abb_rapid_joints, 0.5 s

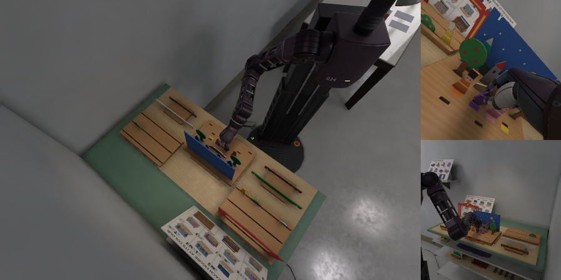R joints -31 28 21 116 8 -50 36, 330 -407 938, 16 -10 -98, 84 -51 19, 0, tips 12 33 104, 20 44 106, 5 45 105, -8 36 47, -18 35 43. Torso joints 845. Base. Camera 782 -425 1953, -42 -6 -90, -14 99 0
MoveAbsJ [-30.8,27.5,20.7,116.1,7.5,-50.3,36.3], vmax, fine, tool0;
g_MoveTo 0.0;
Set_thumb [12.2,32.5,104.4];
Set_index [20.4,43.7,105.8];
Set_middle [5.5,45.4,105.2];
Set_ring [-8.1,36.3,47.1];
Set_little [-18.2,34.6,43.0];
Set_torso [844.9];
Set_base [0.0,0.0,0.0];

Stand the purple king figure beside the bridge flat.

MoveAbsJ [-28.3,24.0,21.1,115.5,3.8,-52.4,38.4], vmax, fine, tool0;
Set_thumb [14.5,45.5,99.9];
Set_index [18.2,37.3,103.6];
Set_middle [4.4,40.4,102.0];
Set_ring [-8.3,35.7,46.7];
Set_little [-17.7,33.9,43.7];
